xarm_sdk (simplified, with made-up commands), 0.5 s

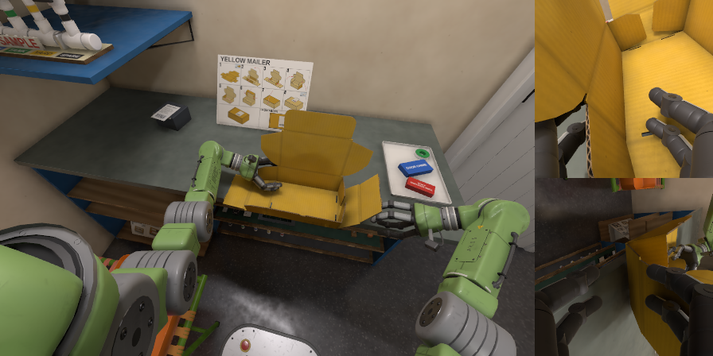R 504 -227 873, 8 81 -58, 6 57 82, 47, tips 18 -32 147, 18 31 146, -18 31 147, -18 -32 147. L 629 102 840, 9 -94 -34, -94 4 -35, 50, tips 18 33 147, 18 -33 147, -18 -33 147, -18 33 147. Base. Head 14 50. Camera 107 18 1464, 62 16 -77, 24 -97 0
right.set_servo_cartesian([504.2, -227.4, 873.1, 125.3, -0.1, 174.3])
right.set_gripper_position(318)
right.move_thumb(18.4, -32.2, 146.6)
right.move_index(18.4, 31.0, 146.3)
right.move_middle(-18.4, 31.2, 146.7)
right.move_ring(-18.4, -32.3, 146.9)
left.set_servo_cartesian([629.3, 102.3, 840.4, -133.8, -60.8, -134.5])
left.set_gripper_position(339)
left.move_thumb(18.3, 32.8, 146.6)
left.move_index(18.4, -33.5, 146.5)
left.move_middle(-18.4, -32.5, 146.8)
left.move_ring(-18.4, 33.0, 146.6)
base.move(0.0, 0.0, 0.0)
head.move(13.9, 49.9)

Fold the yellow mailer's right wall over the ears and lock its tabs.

right.set_servo_cartesian([547.2, -171.9, 902.5, 124.9, -0.3, 178.6])
right.set_gripper_position(330)
right.move_thumb(18.4, -32.3, 146.6)
right.move_index(18.4, 32.8, 147.3)
right.move_middle(-18.4, 32.0, 146.8)
right.move_ring(-18.4, -32.2, 147.0)
left.set_servo_cartesian([626.4, 101.4, 832.4, -134.0, -60.6, -134.7])
left.set_gripper_position(314)
left.move_thumb(18.3, 32.9, 146.6)
left.move_index(18.4, -29.7, 146.7)
left.move_middle(-18.4, -32.2, 146.9)
left.move_ring(-18.4, 43.6, 148.4)
base.move(-0.1, 0.0, 0.0)
head.move(13.8, 49.8)
